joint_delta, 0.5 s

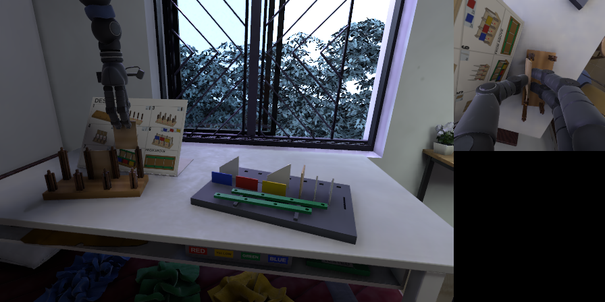R joints 113 21 -119 107 -66 12 -36, 734 -50 216, 3 -3 -100, -87 -49 -1, 0, tips 0 -13 176, 15 10 178, -15 10 178. Torso joints 727. Base. Camera 147 -626 367, 89 34 -31, 36 -93 1

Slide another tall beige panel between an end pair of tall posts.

R512503507502491512499499t500503499i500497499m500496499 B500500500
